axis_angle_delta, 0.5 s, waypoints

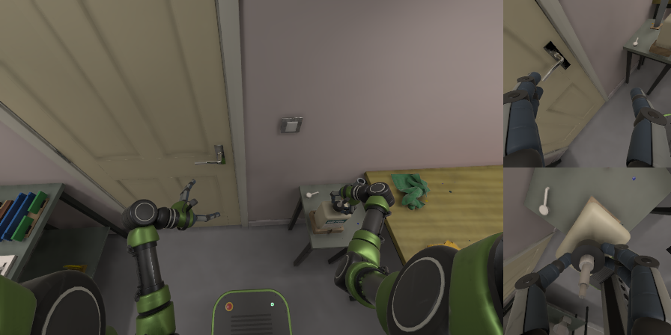R 506 -428 236, 6 6 -100, -73 -68 -8, 40, tips 0 -29 145, 12 28 146, -12 29 146. L 457 157 443, 73 -41 -54, -66 -62 -43, 126, tips 0 75 145, 12 -74 147, -12 -74 147. Base. Camera 105 -4 1138, 57 -2 -82, -4 -100 0

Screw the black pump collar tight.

right position: 0.0 0.0 0.0; rotation: 0.00 -0.02 -1.00 60.0; gripper: 2.5; thumb: 0.0 1.4 -0.4; index: 0.0 -1.1 -0.2; middle: 0.0 -1.2 -0.2
left position: 0.0 0.0 0.0
base: 0.0 0.0 0.0
